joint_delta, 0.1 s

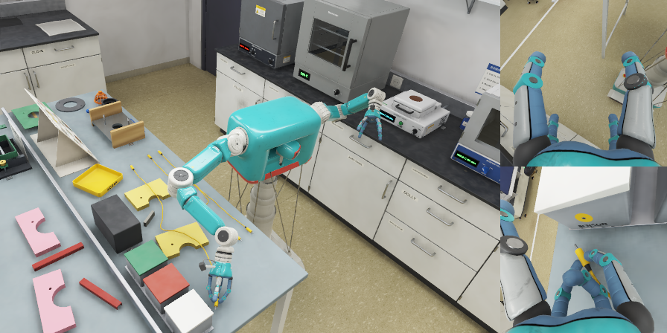R joints 41 85 -47 88 -137 57 73, 552 -648 33, 55 -50 -67, -50 44 -74, 67, tips 0 -98 105, 10 0 124, 0 -17 79, -11 0 124. L joints -26 57 71 127 -57 94 -89, 240 448 189, 51 -59 -62, -43 -80 40, 126, tips 0 73 123, 73 0 123, 0 -73 123, -73 0 123. Torso joints 369. Base. Camera 1181 -1077 1214, -61 50 -61, 58 81 8

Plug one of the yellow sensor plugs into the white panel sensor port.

R543469482484477590561500i490500495m500500500r509500495 B500500500
